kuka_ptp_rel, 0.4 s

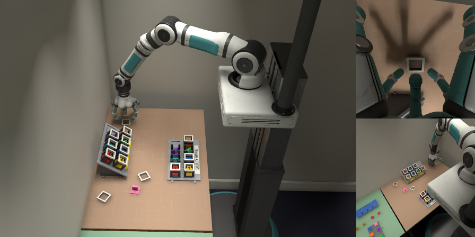R joints 24 78 69 0 33 -156, 612 -249 892, -1 0 -100, -67 74 0, 101, tips 0 -119 127, 111 -36 129, 22 30 147, 12 -17 93, -35 -11 147. Torso joints 961. Base. Camera 361 1300 2219, -1 -76 -65, -100 0 3

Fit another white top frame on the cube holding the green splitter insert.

PTP_REL {A1 -0.01, A2 3.43, A3 -3.15, A4 0.01, A5 -0.29, A6 0.01}
GRIP(101.3)
